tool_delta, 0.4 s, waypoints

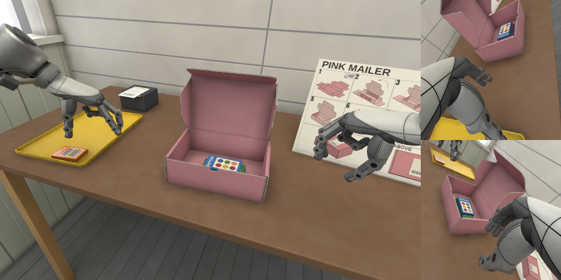R 248 258 347, -15 97 21, -55 -26 79, 44, tips 14 21 134, 26 81 135, 7 81 136, -11 43 71. L -295 302 518, 0 100 1, -95 0 -31, 102, tips 9 8 134, 26 -110 136, 7 -110 135, -11 -44 71. Base. Camera 411, 2 52 85, 100 -3 0

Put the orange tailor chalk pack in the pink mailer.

R500500500500500500501t500500500i500499500m500500499r500500500 L414602516500501556499t500500500i500500500m500500500r500500499 B500500500
